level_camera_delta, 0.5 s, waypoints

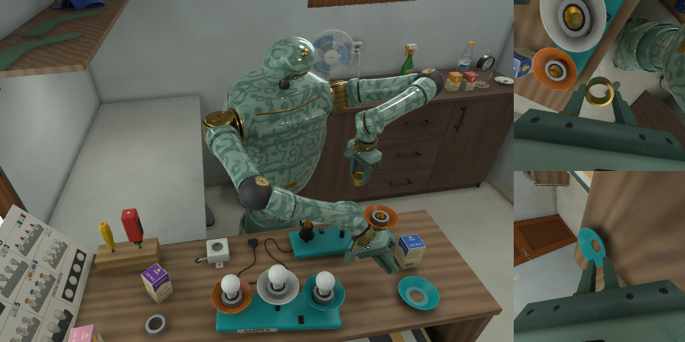R 373 876 644, 62 69 -38, -58 73 36, 14. L 323 746 926, 0 100 1, -48 -1 88, 47. Base. Camera 949, -2 61 79, 100 3 0

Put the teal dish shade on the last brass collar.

R530548480499500500500 L500500500500500500495 B500500500
